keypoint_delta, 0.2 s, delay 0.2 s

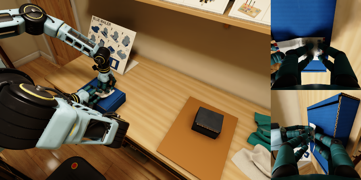R -200 644 578, 53 49 69, -30 87 -40, 16, tips 18 -28 131, 19 5 131, -19 4 130, -19 -29 131. L -149 657 645, 1 100 1, 60 -1 80, 11, tips 19 14 131, 19 -14 131, -19 -14 131, -19 14 131. Base. Camera 743, 1 72 69, 100 -2 0

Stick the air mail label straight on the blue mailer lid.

R501500501501497501498505498t500500500i500501500m500499500r500500500 L500507501503500503494499492t500505502i500500500m500500501r500503502 B500500500
